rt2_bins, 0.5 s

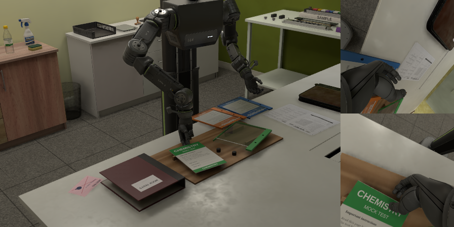R 543 -336 32, 74 -12 -67, -66 12 -75, 19, tips 13 23 105, 20 55 105, 5 53 105, -8 34 56, -18 33 51. L 328 237 108, 98 -12 13, -14 -10 98, 23, tips 13 -22 104, 18 -57 105, 4 -57 105, -11 -57 102, -23 -59 92. Base. Camera 1984 -1173 920, -81 43 -41, 48 88 -3

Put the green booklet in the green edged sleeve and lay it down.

0 143 125 131 128 128 128 189 128 128 128 128 128 128 129 129 128 128 128 128 128 128 128 128 128 128 128 128 128 184 128 128 128 128 128 128 128 128 128 128 128 128 128 128 128 128 128 128
